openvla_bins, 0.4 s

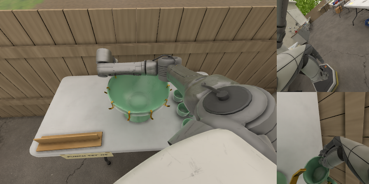R -103 -120 867, 64 49 59, -40 -45 80, 0, tips 17 43 134, 26 58 135, 7 56 135, -12 47 60. L -499 176 338, 0 63 77, -28 -74 61, 21, tips 14 -25 134, 16 -76 135, 7 -47 80, -11 -43 71. Base. Head -38 50. Camera 726, 0 -64 -77

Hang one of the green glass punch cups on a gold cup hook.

129 136 132 128 128 128 0 128 128 128 128 128 128 128 128 128 128 128 128 128 128 128 128 128 128 50 128 128 128 128 128 128 128 128 128 128 128 128 128 128 128 128 128
